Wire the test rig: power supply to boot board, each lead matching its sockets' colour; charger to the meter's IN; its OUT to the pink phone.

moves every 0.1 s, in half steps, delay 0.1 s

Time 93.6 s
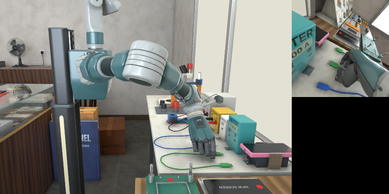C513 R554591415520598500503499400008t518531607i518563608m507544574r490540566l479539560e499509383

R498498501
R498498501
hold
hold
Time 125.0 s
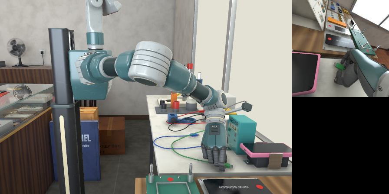C513 R561592399518598491460499409013t517527606i517567608m506544574r490540566l478539560e502509385

Ri500495500
Rt500502500i500495500
Ri501495500
Rt500503500i501495500
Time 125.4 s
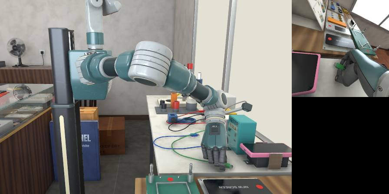C513 R561592399518598491460499409007t517531606i518561608m506544574r490540566l478539560e502509385

Rt500504498i501495497m500500499r500500499l500500499
Rt501511495i502490494m500500497r500500497l501500497
Rt502516492i503486490
R497498503t502513493i503487492m500500497r500500497
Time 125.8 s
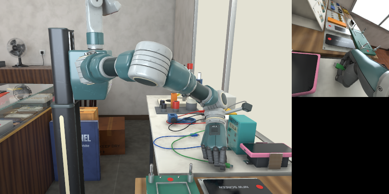C513 R561592399518598491460499409005t517532606i519560608m507544572r490540565l479539558e502509385

R497492503t501511494i502488493m500500497r500500497l501500498
R496480506t501509495i501490494m500500497r500500497l501500498
R489456516499496498500t501504498i497493496m500500497r500500497l500500498
R479436527498488495500i500493496m500500497r500500497l500500498
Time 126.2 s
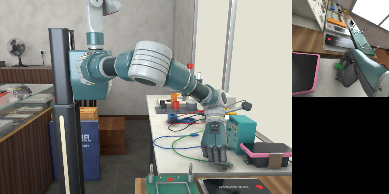C513 R560589399518598491460499408004t518533606i520560608m507544569r490540561l479539555e501508384

R466434541497478488500m500500497l500500498
R458446553495470485500t500504497m500500497r500501497l500501498
R453466562495464483500t500506496i502491495m500500497l500501498
R453484562496462482500t500508495i502490494
